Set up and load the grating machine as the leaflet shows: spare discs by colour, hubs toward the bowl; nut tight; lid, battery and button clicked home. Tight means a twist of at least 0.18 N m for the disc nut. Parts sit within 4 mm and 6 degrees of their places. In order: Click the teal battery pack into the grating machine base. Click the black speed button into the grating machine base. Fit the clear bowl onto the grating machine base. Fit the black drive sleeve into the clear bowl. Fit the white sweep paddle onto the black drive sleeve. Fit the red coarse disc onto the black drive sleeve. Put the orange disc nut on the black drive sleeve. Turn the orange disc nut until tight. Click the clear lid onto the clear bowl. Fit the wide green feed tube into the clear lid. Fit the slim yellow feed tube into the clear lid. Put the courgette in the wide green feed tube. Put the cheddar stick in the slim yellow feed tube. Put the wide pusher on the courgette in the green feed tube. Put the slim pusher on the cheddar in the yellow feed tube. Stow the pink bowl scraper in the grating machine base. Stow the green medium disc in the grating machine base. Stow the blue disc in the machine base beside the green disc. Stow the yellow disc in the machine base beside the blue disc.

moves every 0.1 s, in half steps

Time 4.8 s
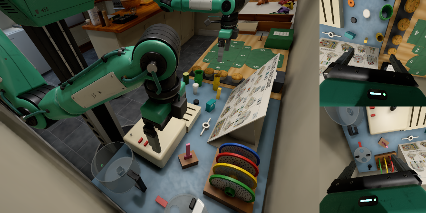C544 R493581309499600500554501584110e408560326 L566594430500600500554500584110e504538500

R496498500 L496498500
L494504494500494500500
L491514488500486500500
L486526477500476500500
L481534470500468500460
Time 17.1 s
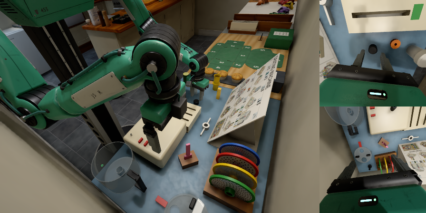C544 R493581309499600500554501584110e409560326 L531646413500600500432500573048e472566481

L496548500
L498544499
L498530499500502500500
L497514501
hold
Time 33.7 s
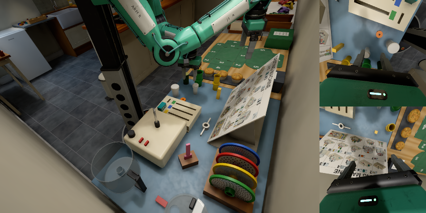C544 R579581407499600500518501598110e495560391 L523622427500600500411500546048e486571512

hold
hold
R493498496
R479504485500502500500e486502473
R461510469500504500500e466508456
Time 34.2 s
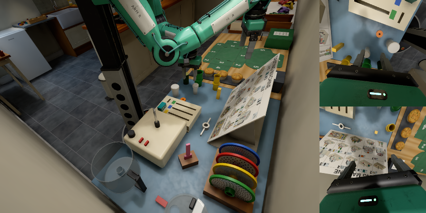C544 R578581406499600499519501598110e494561389 L524622427500600500411500546048e486571512

R440516449500506500500e444516449
R425520435500506500460
R418524428500508500460
R416524427500508500460
R418524428500508500460
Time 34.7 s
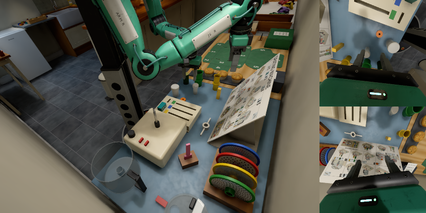C544 R559587389500600500525500597066e474566376 L523622427500600500411500546048e486571512

R418524428499508502476
R418524428499508502500
R418524428500508500500
R417522430500508500500
R417522430500508500500
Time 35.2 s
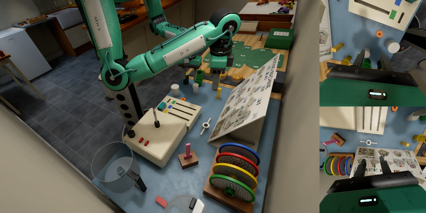C544 R538594369499600500532500595042e449566367 L524622427500600500411500546048e486571512

R418524428499508502500
R418524428499508502500
R418524428500508500500
R418522428498508499500
R418522428497508501500
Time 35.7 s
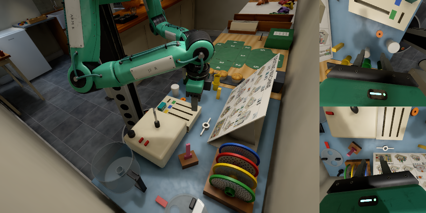C544 R516600350499600500539500592042e426561361 L524622427500600500411500546048e486571512

R418522428499508502500
R418524428500508500500
R418524428500508500500
R418524431500508500500
R418522428497508501500
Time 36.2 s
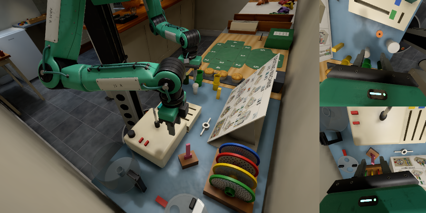C544 R495607330499600501545500589042e407553359 L524622427500600500411500546048e486571512

R418522428497508501500
R418522428500508500500e459480505
R418524428500508500500
R418524431500508500500
R422520433497506501500
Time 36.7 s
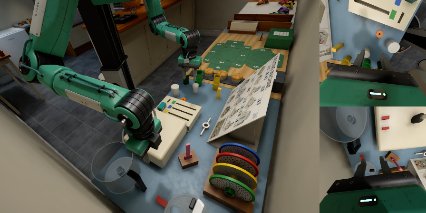C544 R474613310499600501552500586042e396547360 L524622427500600500411500546048e486571512

R428518437497506501500
R443514451
R461510469500504500500
R481504486
hold
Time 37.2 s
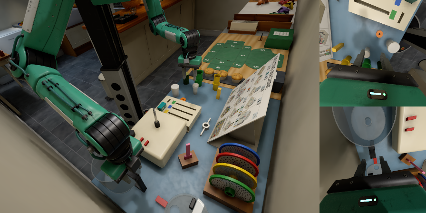C544 R461617299499600500555500584042e392544359 L524622427500600500411500546048e486571512

hold
hold
hold
hold
R499496506
hold
